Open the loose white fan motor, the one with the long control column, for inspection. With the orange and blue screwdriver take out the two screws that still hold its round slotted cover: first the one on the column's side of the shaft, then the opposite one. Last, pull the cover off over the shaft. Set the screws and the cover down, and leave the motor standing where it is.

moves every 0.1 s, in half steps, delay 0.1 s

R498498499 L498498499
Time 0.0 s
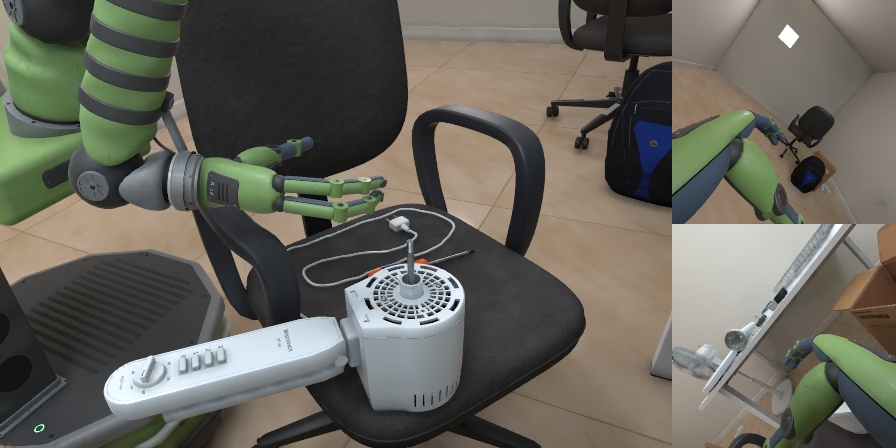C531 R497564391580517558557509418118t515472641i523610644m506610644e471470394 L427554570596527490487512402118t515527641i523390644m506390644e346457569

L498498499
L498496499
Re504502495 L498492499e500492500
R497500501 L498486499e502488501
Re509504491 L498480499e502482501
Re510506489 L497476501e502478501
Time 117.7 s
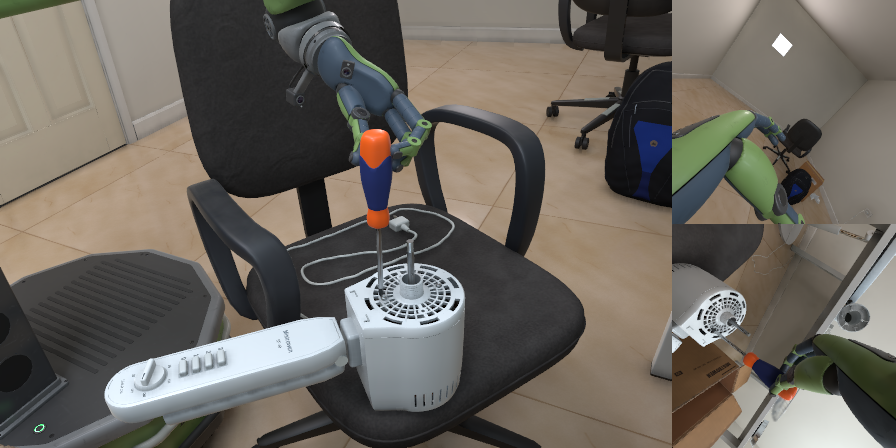C531 R502552378485519403595530491021t526549645i523588645m506583647e484446392 L427491570596527490487512402118t515527641i523390644m506390644e346395570

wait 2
R496498498
R496494498
R497492496
R495492496501500498500
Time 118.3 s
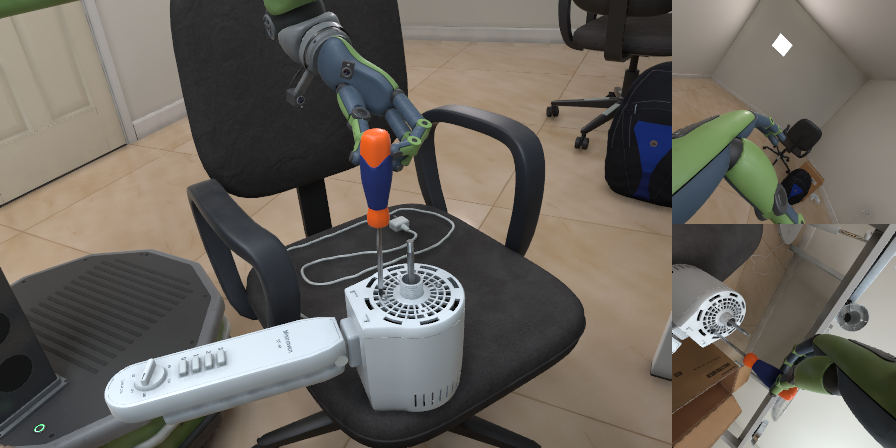C531 R502552379485519403595530491021t526549644i523588645m506583647e484447392 L428492570596527490487512402118t515527641i523390644m506390644e346395570

R497496496
R496500498
R498504499501500498500
R497506501
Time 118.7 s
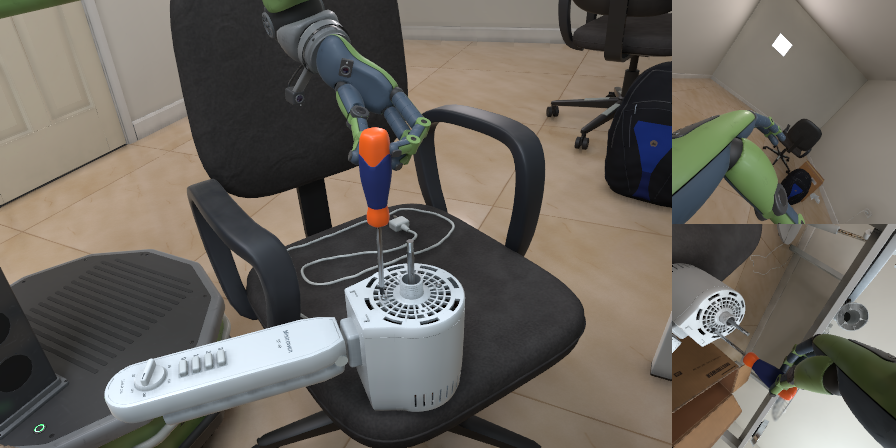C531 R502552378485519403595529492021t527549644i523588645m506583647e484446392 L428491570596527490487512402118t515527641i523390644m506390644e346395570

hold
hold
hold
R498498499
R498494499
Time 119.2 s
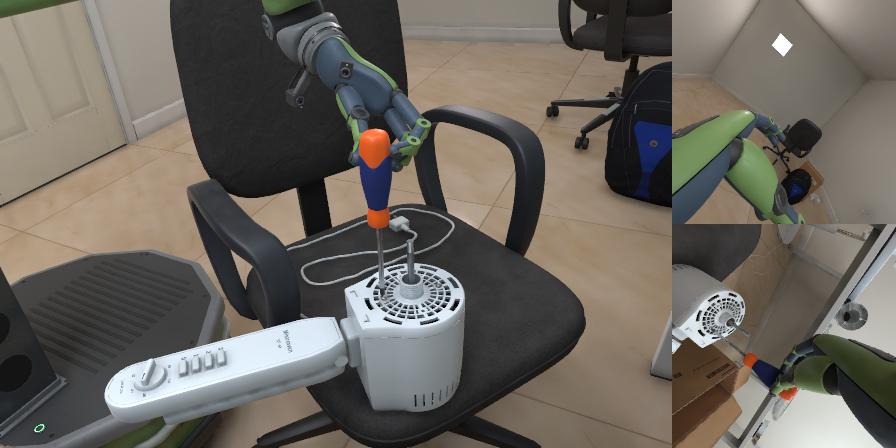C531 R502552378486519403595529492021t526549645i523588645m506583647e484447392 L427491570596527490487512402118t515527641i523390644m506390644e346395570

hold
R499496497
R499498497
R498502499
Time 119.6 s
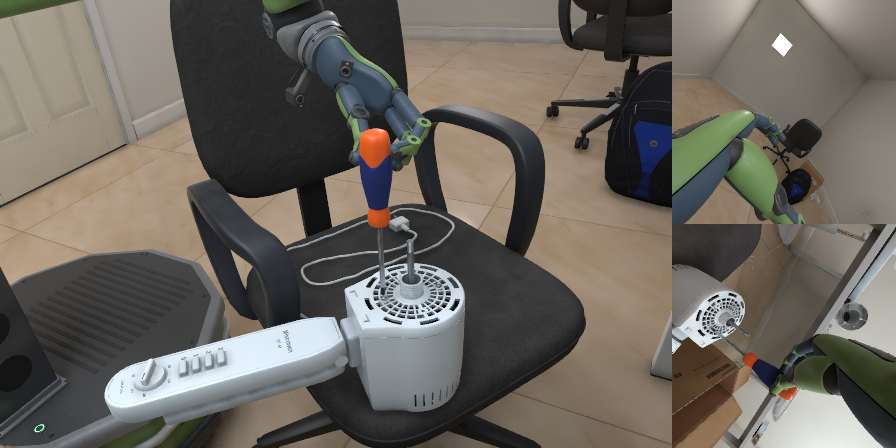C531 R502552378486520403595529492021t527549644i523588645m506583647e484446392 L428491570596527490487512402118t515527641i523390644m506390644e346395570

R497504501498498499500
R497506501498494499500e498512495
R494508499500488500500
R491508500500482500500
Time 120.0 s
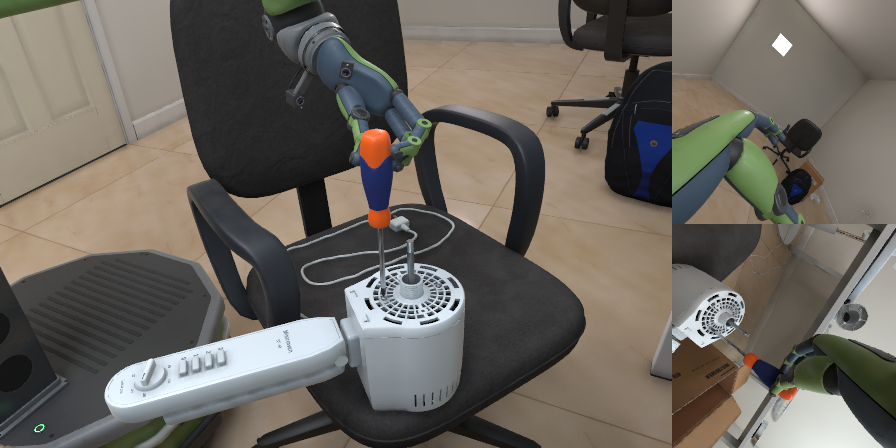C531 R502552378486519403596529492021t526549645i523588645m506583647e484447392 L427491570596527490487512402118t515527641i523390644m506390644e346395570

R487510498502476501500
R487512500502472501500
R484514497501466503500
R483516494501458503500e494506490
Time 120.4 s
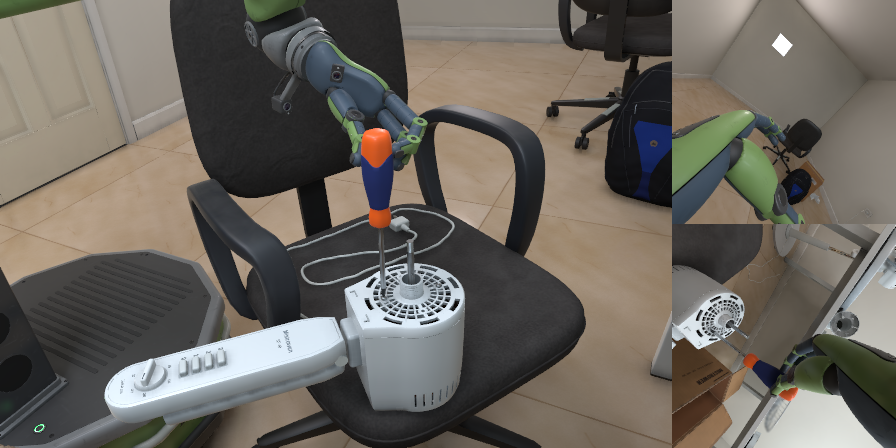C531 R502553378498519402596528503021t525549645i522587645m505583647e484447392 L427491570596527490487512402118t515527641i523390644m506390644e346395569

R479516488501446503500e490502484
R476514481502432505500e485500481
R475514479502424505500e484496479
R477514475501418507500e482496478
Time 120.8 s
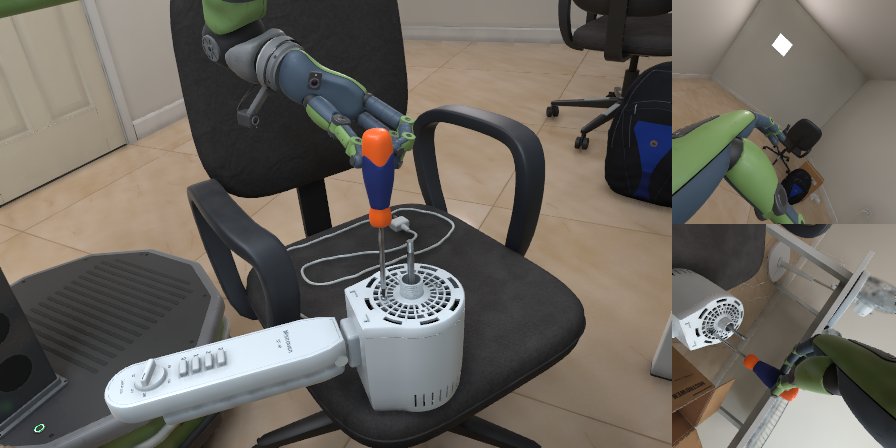C531 R502553377524518404592527528021t524549645i522587645m505583647e483447390 L427491570596527490487512402118t515527641i523390644m506390644e346395569

R479512474501418507500e480498477
R483512472499416506500
R485512471499416506500
R488514470499416506500
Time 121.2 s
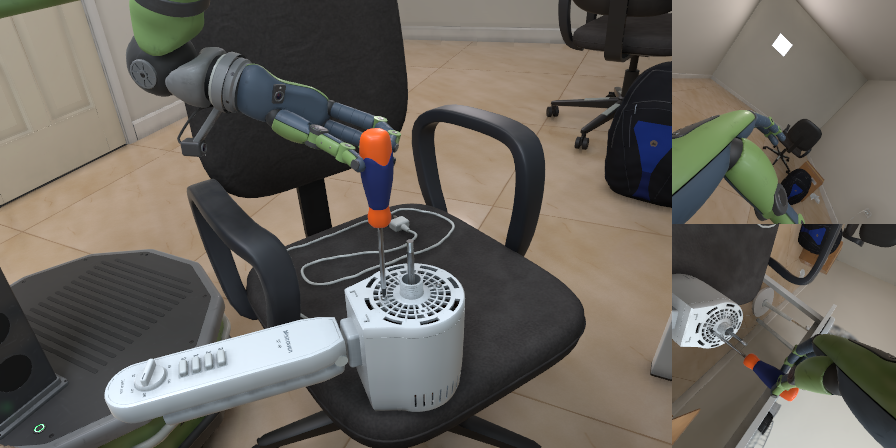C531 R502553374562517423572527564021t524549645i522588645m505583647e480446386 L427491570596527490487512402118t515527641i523390644m506390644e346395569

R491512469498414508500
R495512469498414508500
R500512469496414507500
R503514470495414506500
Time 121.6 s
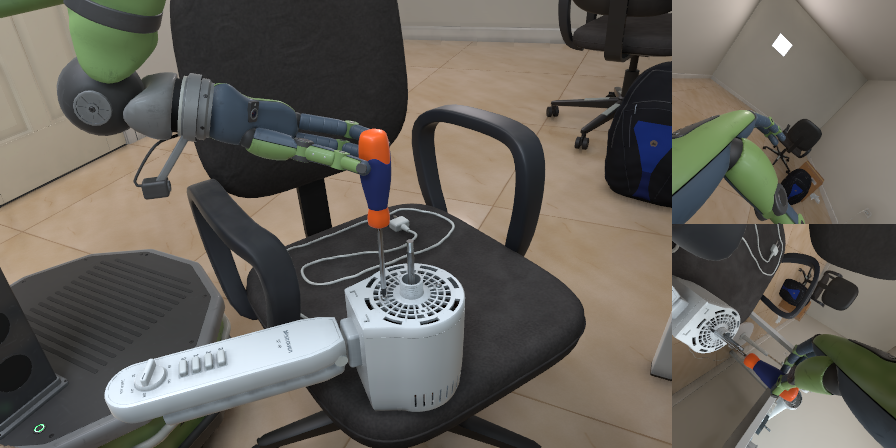C531 R503553371589517457537527589021t524549644i522588645m505583647e478447384 L427491570596527490487512402118t515527641i523390644m506390644e346395570

R507514472496416505500
R510514474496416505500e486534482
R514514476496416505500e482538478
R515514478494420504500e484540479
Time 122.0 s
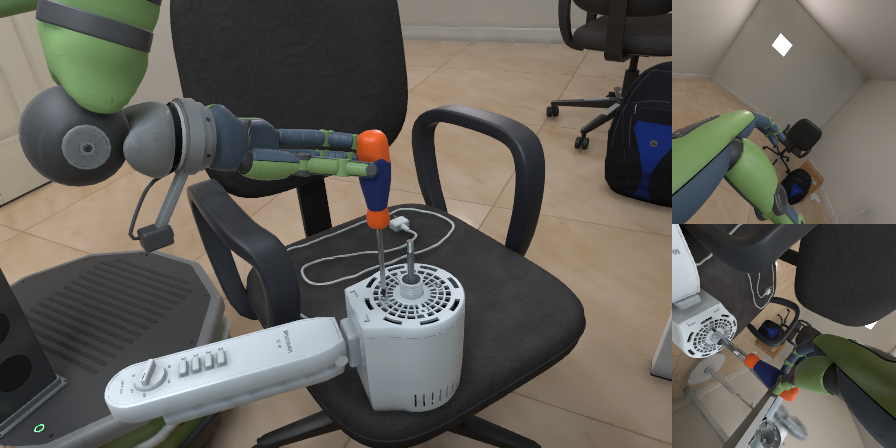C531 R505553369599517500495527596021t524549645i521588645m505583647e477451382 L427491570596527490487512402118t515527641i523390644m506390644e346395570

R510514485494440504500
R504514491494464504500
hold
hold
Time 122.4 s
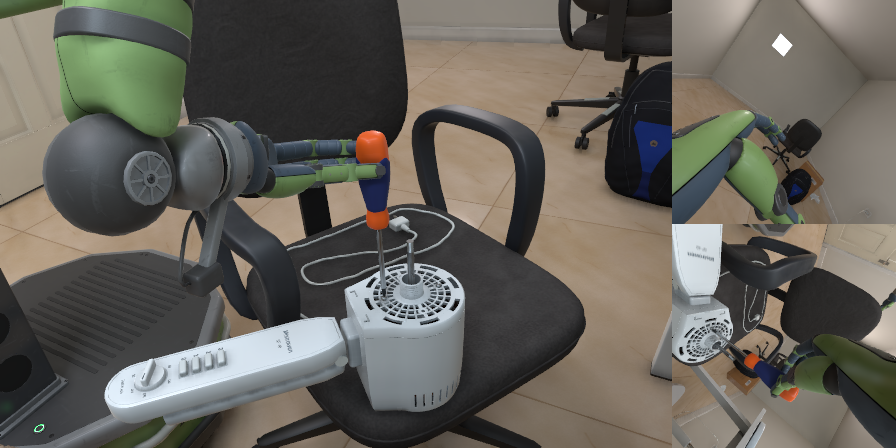C531 R507553368592518534462527589021t524549645i521588645m504583647e474456379 L427491570596527490487512402118t515527641i523390644m506390644e346395569

hold
hold
R498510504496502500500
R499506506496506500500
R500500509496512500500
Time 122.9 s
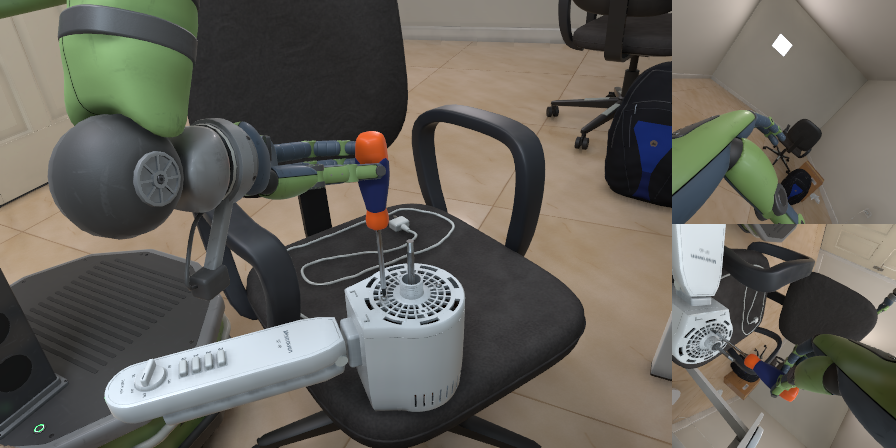C531 R507553368592518536461527588021t524549644i521588645m504583647e474456379 L427491570596527490487512402118t515527641i523390644m506390644e346395569

R499496511496514500500
R500488509
R498484508496510500500
R492484512496530500500
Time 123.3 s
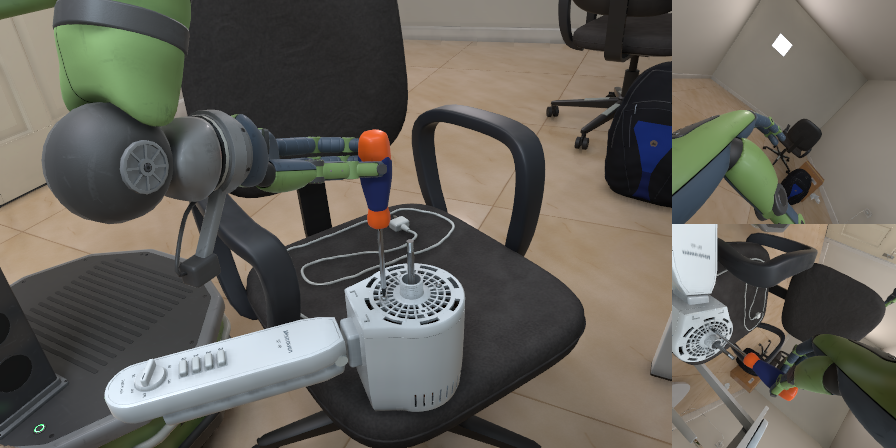C531 R507552369594519529467527590021t526549644i522588645m505583647e475453380 L428491569596527490487512402118t515527641i523390644m506390644e346395569

R486486515498558499500
R481492524499588497500
R481494531501608498500
R482496536500614500500
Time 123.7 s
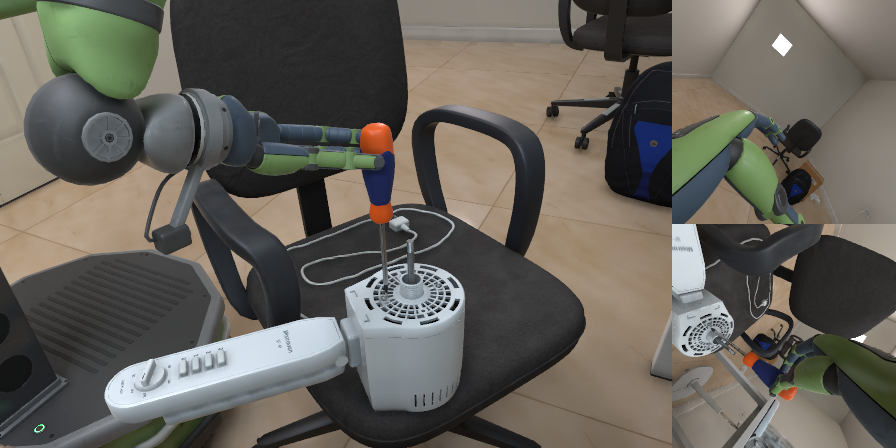C531 R506551369598518504491529595021t527549644i523588645m506583647e475446381 L427491570596527490487512402118t515527641i523390644m506390644e346395569

R484498537502614501500
R487500536501610503500
R492500534502606501500
R498498532500602500500
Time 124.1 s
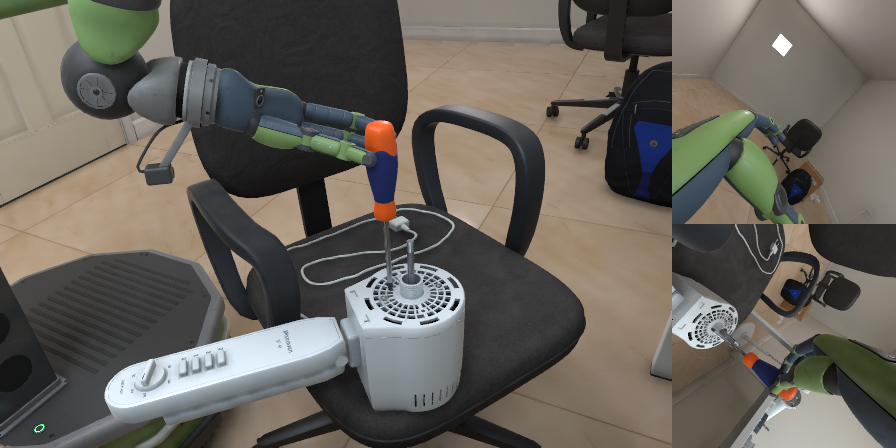C531 R504550372582518446549528583021t527549644i523588645m506583647e476441383 L427491570596527490487512402118t515527641i523390644m506390644e346395569

R503498530500598500500e526512528
R506498529500598500500e525512526
R511498528500596500500e524518527
R516502526500598500500e523524525
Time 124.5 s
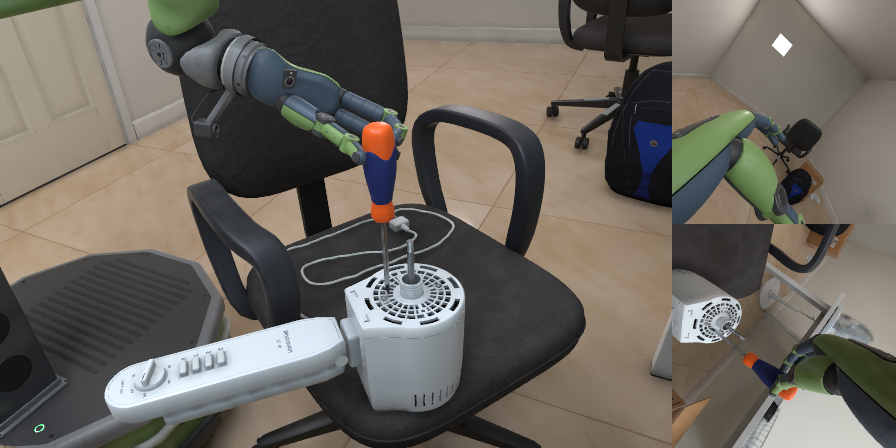C531 R502550374542518411585528545021t527549644i523588645m506583647e480442387 L428491570596527490487512402118t515527641i523390644m506390644e346395569

R520506523500594500500e523528525
R514508516500572500500e515528514
R508508511e511520510
R500508504501518498500
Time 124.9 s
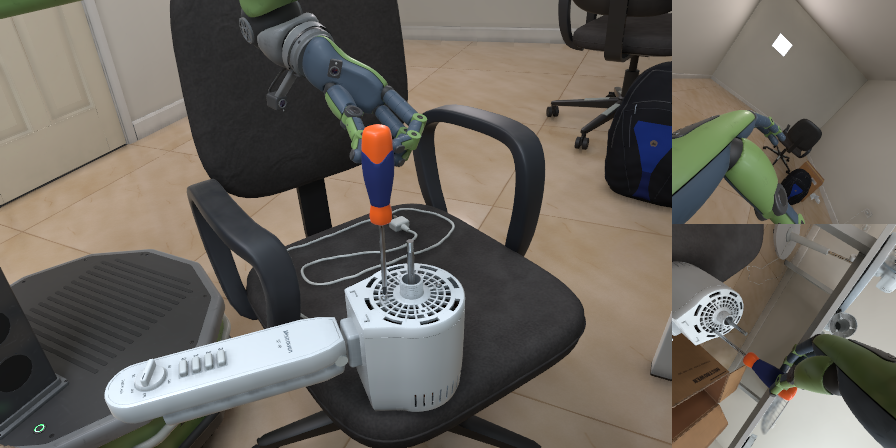C531 R502551378494518402596529499021t527549644i523588645m506583647e483446391 L428491570596527490487512402118t515527641i523390644m506390644e346395569

R499508502
hold
hold
hold
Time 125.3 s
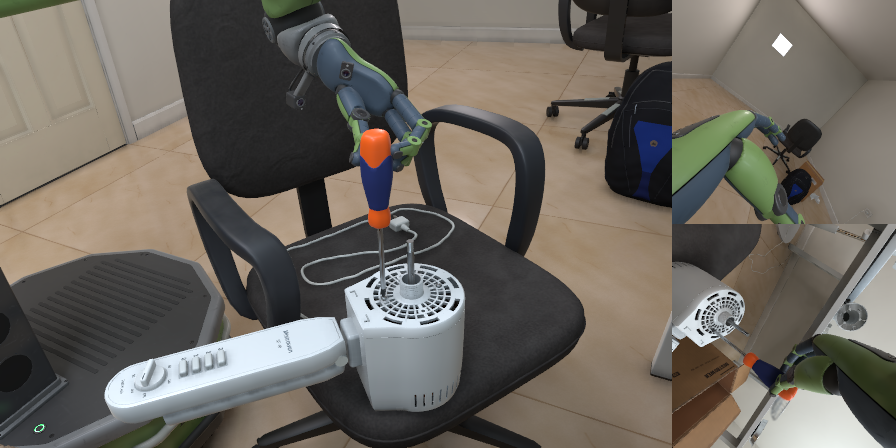C531 R502552378486518403596528491021t526549644i523588645m506583647e484448392 L427491570596527490487512402118t515527641i523390644m506390644e346395570

hold
R496502500502498501500
R494504499503496499500
R492506498503488499500
R490508497502482501500
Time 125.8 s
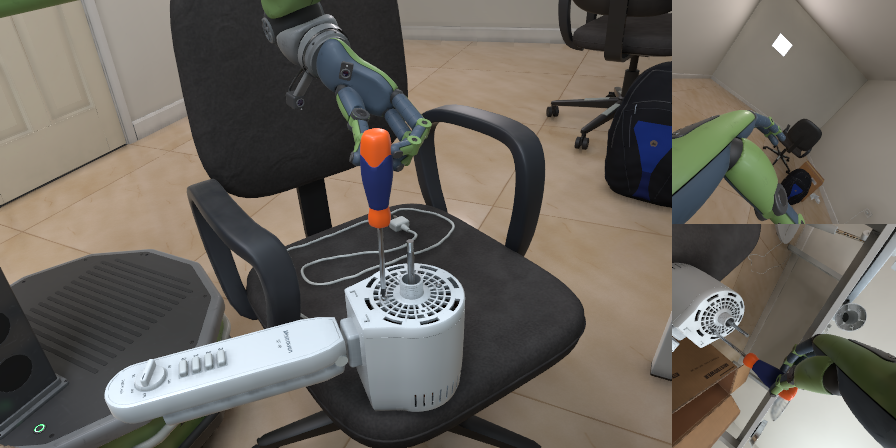C531 R502552379486518403596528492021t526549645i523588645m506583647e484448392 L428491570596527490487512402118t515527641i523390644m506390644e346395570

R487510498502476501500
R486512497501470503500e496502494
R484514497501464503500e494506490
R481516493501458503500
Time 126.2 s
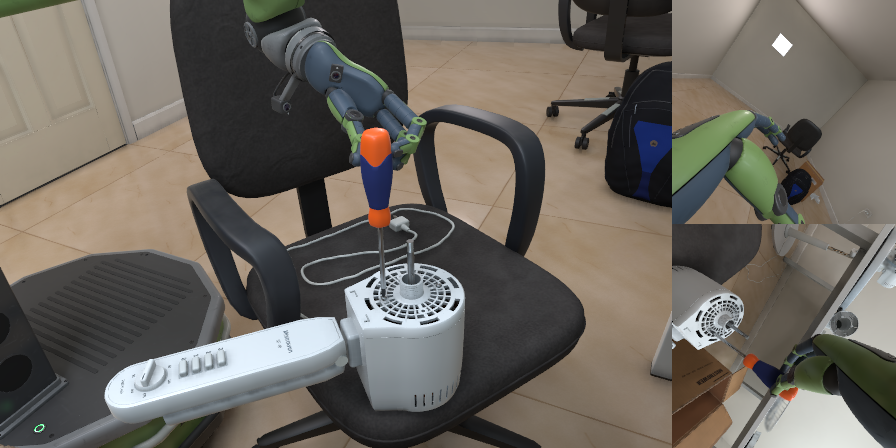C531 R502553378498519402596527503021t525549645i522587645m505583647e484448391 L427491570596527490487512402118t515527641i523390644m506390644e346395570

R479516488501446503500
R476514481503434504500e485498481
R476514477502424505500e482496478
R476514473501420507500e479494474
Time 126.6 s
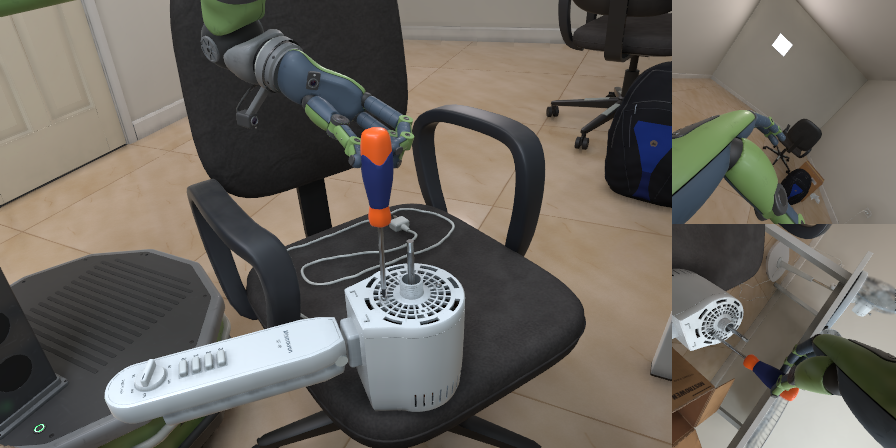C531 R501553377524517405592526528021t524549645i522587645m505583647e483447390 L427492570596527490487512402118t515527641i523390644m506390644e346395570

R479512470501418507500e482492478
R484502470500416504500e482488478
R486502469500416504500
R491502469501416503500
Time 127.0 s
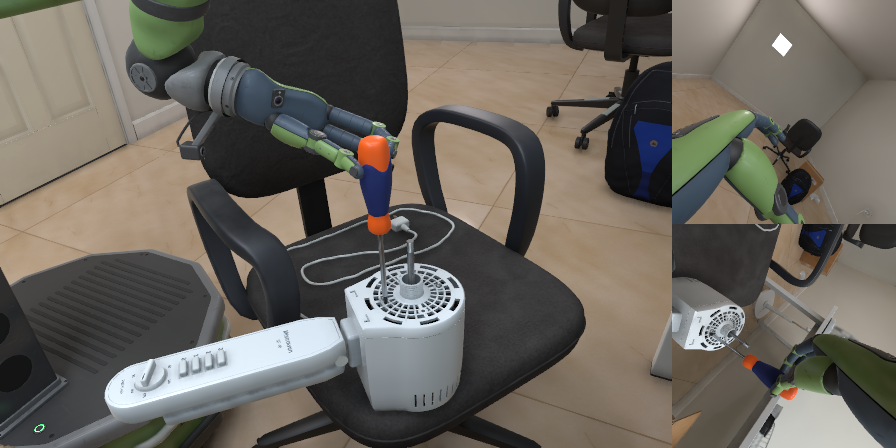C531 R501555374562518424571527564021t525549645i523588645m506583646e480447386 L428491570596527490487512402118t515527641i523390644m506390644e346395569

R493502468499418502500
R495502469499418502500
R500502469498416504500
R503502470498416504500
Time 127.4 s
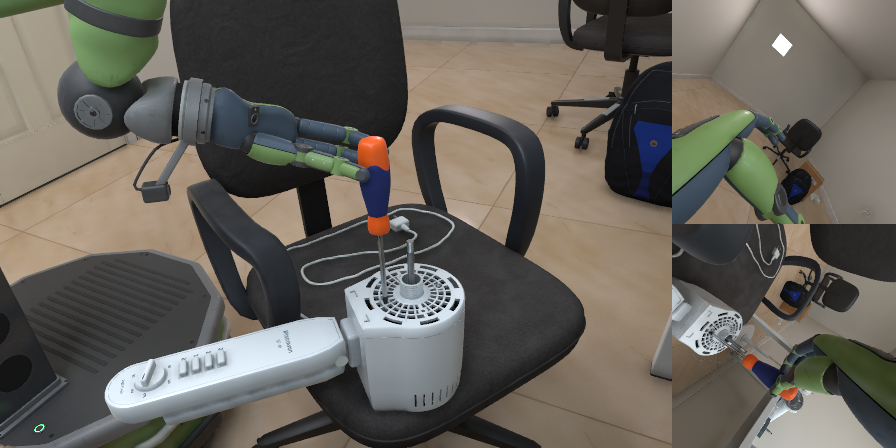C531 R502555371589518458537527589021t525549645i523587645m506583646e478447383 L428491570596527490487512402118t515527641i523390644m506390644e346395570

R508502470498416504500
R510502474499416502500e486534482
R514502476499416502500e480532477
R516502477499422502500e482536478
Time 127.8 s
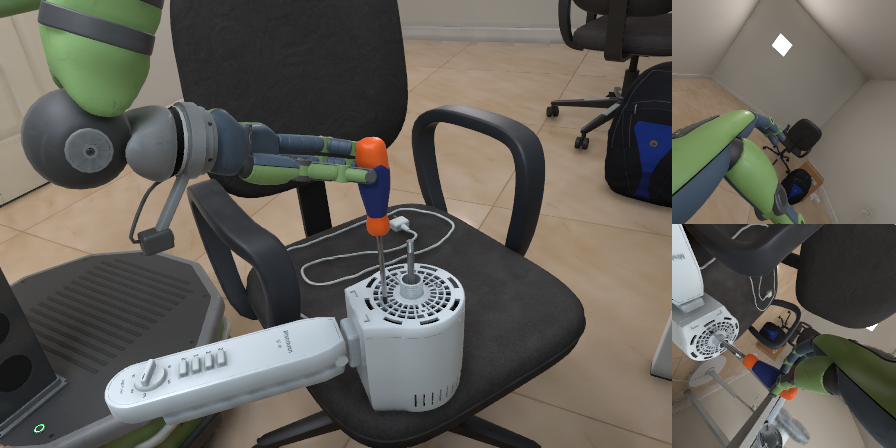C531 R504555369598518496499528596021t525549645i523588645m506583646e477452382 L427491570596527490487512402118t515527641i523390644m506390644e346395570

R511502483499442502500
hold
hold
R498502499497496501500
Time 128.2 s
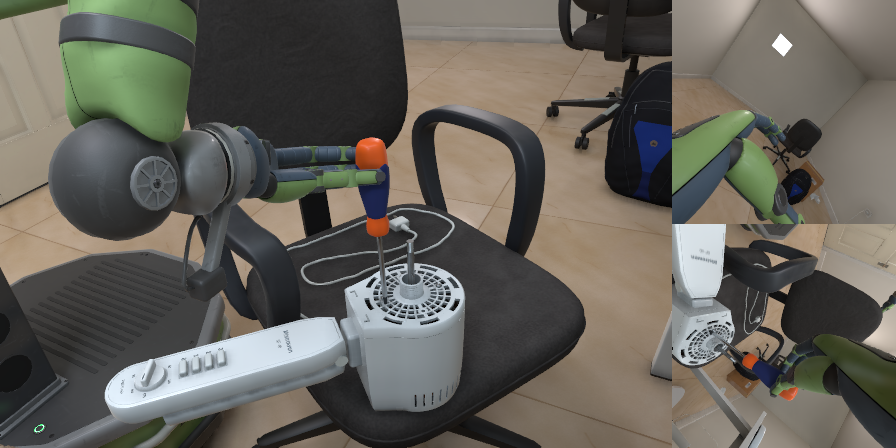C531 R507555368592519535461527588021t525549645i523587645m506583646e474456379 L427491570596527490487512402118t515527641i523390644m506390644e346395569

hold
hold
R497496501
R497490501e494482495
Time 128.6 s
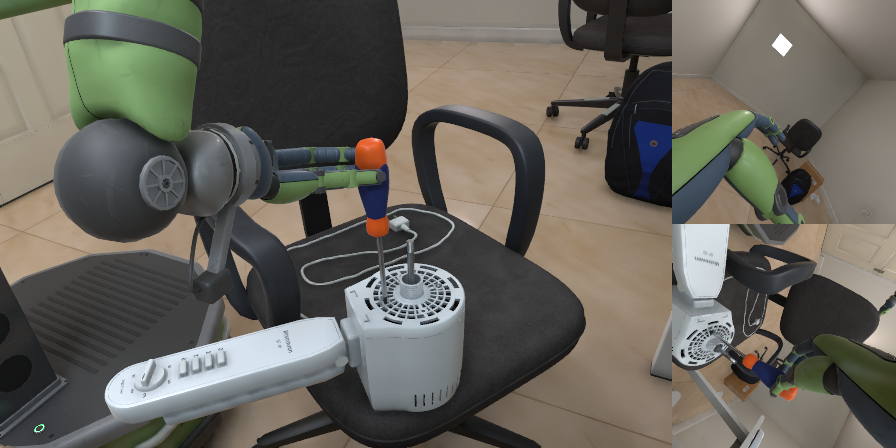C531 R507555368591519536459528587021t525549645i523588645m506583646e474456379 L427491570596527490487512402118t515527641i523390644m506390644e346395569

R498484499e489474490
R496480500500506500500e485468486
R491478509500534500500
R486482520500566500500e498440504
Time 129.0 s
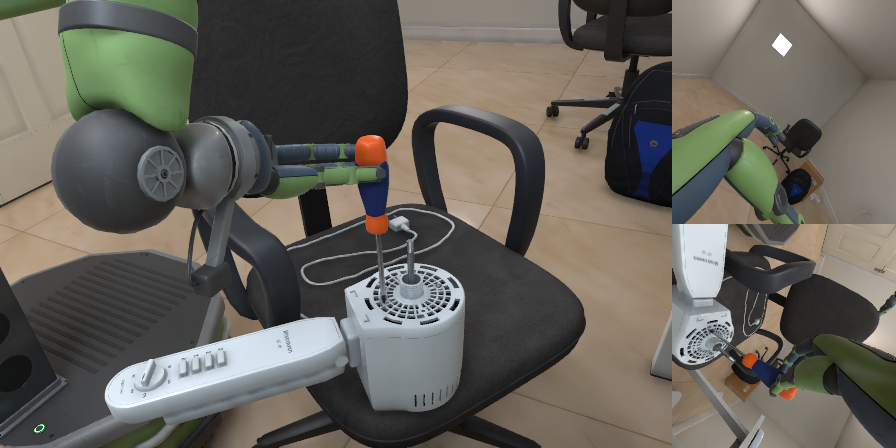C531 R507553368591519536460528587021t526549644i523588645m506583646e473453378 L428491569596527490487512402118t515527641i523390644m506390644e346395569

R484486532500594500500e506436514
R481492535500612500500
R480496537500616500500
R481498535502616501500
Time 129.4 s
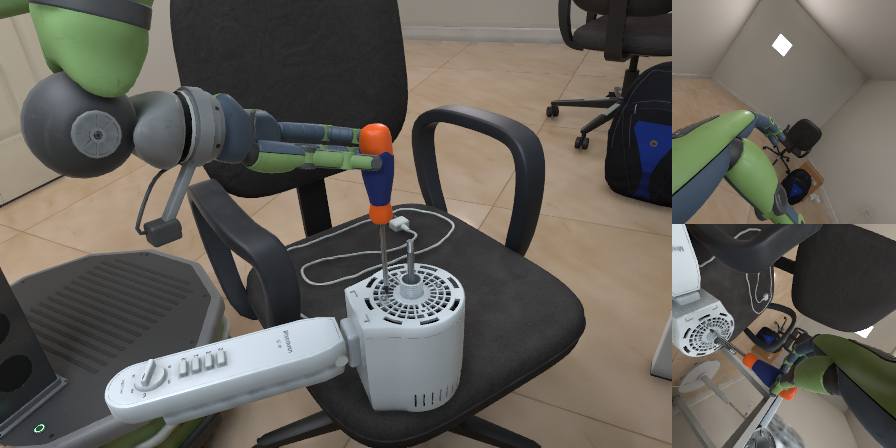C531 R506551369598519502492528596021t526549644i523588645m506583646e473444379 L427491570596527490487512402118t515527641i523390644m506390644e346395570

R485498535501610503500
R490500535501606503500
R497500534501602503500e523508525
R500498531500600500500e524514523
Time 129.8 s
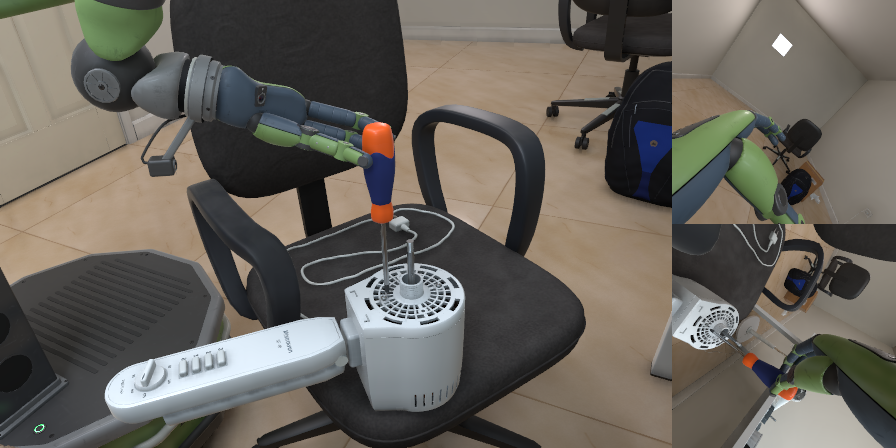C531 R503551372577519438556528578021t526549644i523588645m506583646e475440382 L427491570596527490487512402118t515527641i523390644m506390644e346395569

R506498529500600500500e527518527
R509498527500600500500e527520527
R516498526500600500500e525526526
R519498525500598500500e523532525
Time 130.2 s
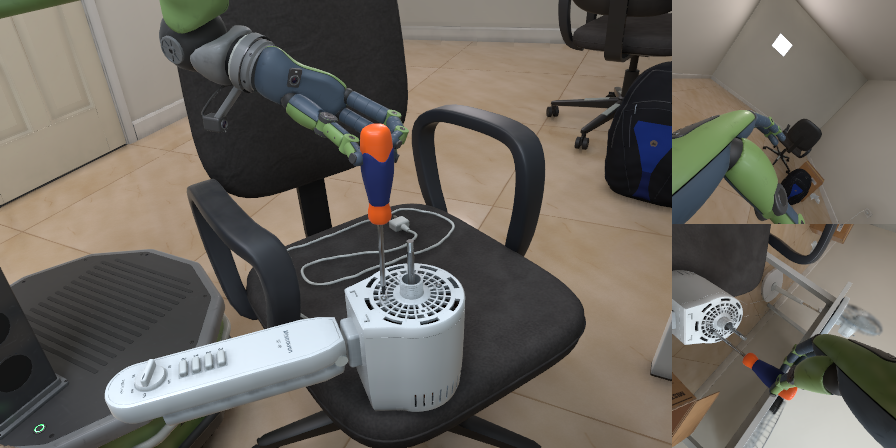C531 R502551375533519408588528538021t526549644i523588645m506583646e479443386 L428491570596527490487512402118t515527641i523390644m506390644e346395570

R514500518500572500500
R504502511502538501500
R498500504501512498500
R497500501501500498500
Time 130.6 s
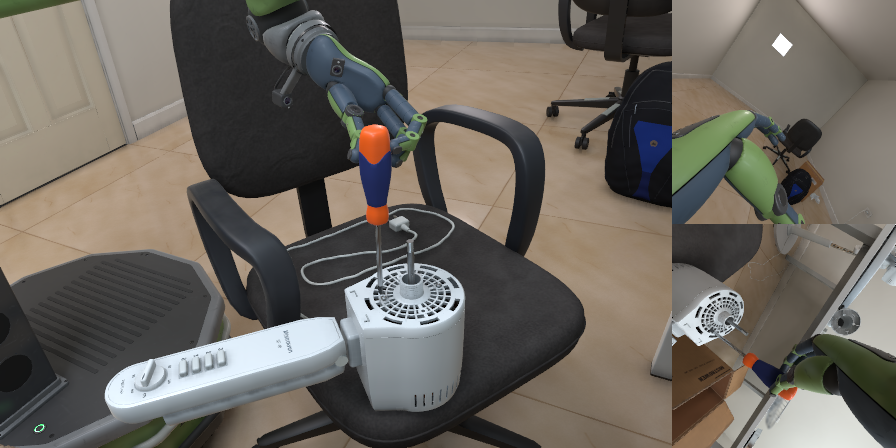C531 R502551378492519402596529498021t526549644i523588645m506583646e482446389 L428491570596527490487512402118t515527641i523390644m506390644e346395570

R498498499
hold
hold
hold
R498498499
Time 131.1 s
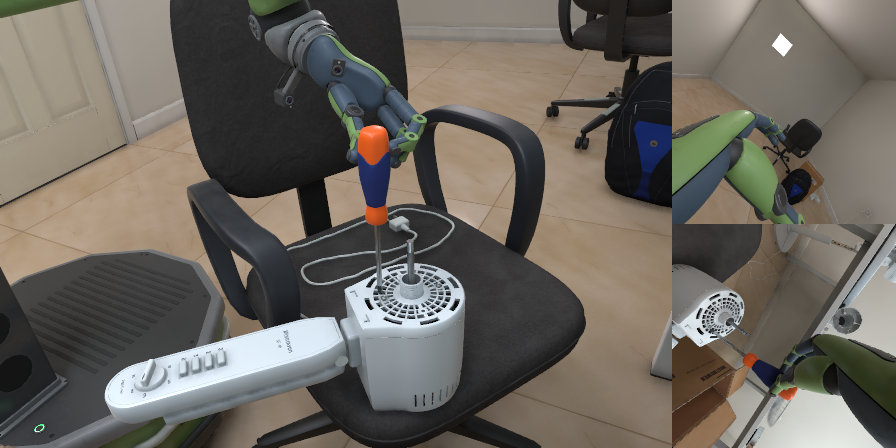C531 R502551378492519402596528498021t526549644i523588645m506583646e482447389 L428491570596527490487512402118t515527641i523390644m506390644e346395570

hold
R499500497499498497500
hold
R499504497499496497500
R498504499
R497506501500496500500
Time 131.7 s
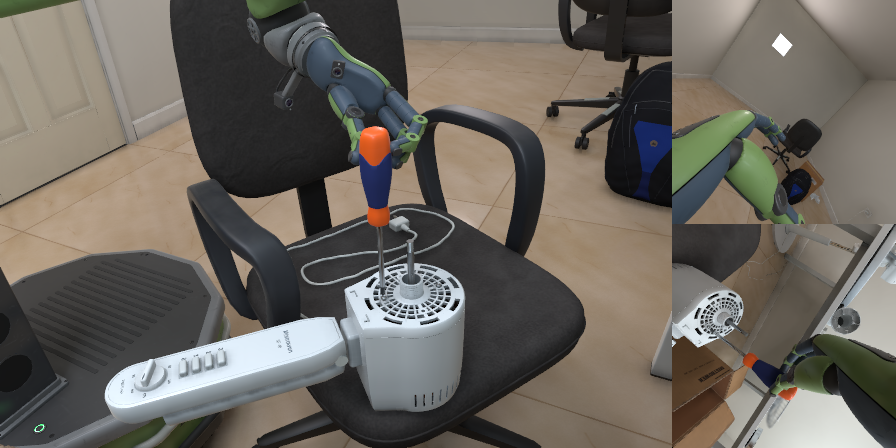C531 R502552378493519402596527499021t526549644i523588645m506583646e482447389 L428491570596527490487512402118t515527641i523390644m506390644e346395570

R497506501
hold
hold
R496504503
